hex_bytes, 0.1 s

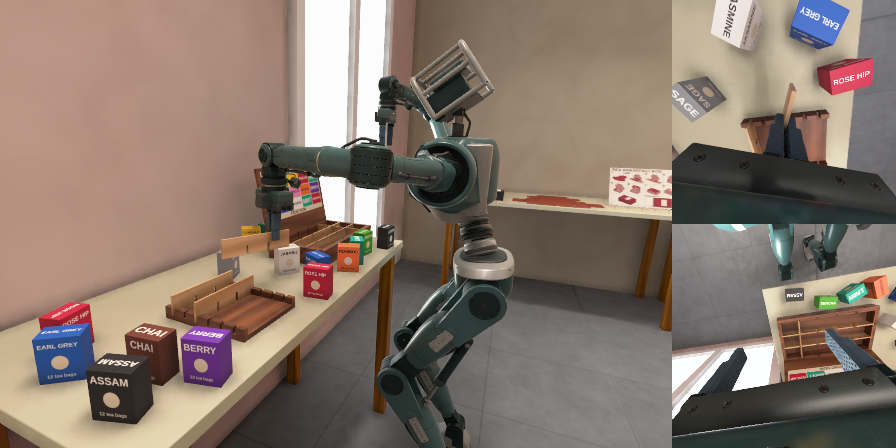R 191 5 1462, 0 100 0, -36 0 -93, 110. L -159 248 953, -1 100 0, 67 1 -74, 4. Base. Camera 405, 0 22 98, 100 -2 0

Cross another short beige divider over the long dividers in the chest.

80080080080080080000090876D8028178088BCFFF800800800
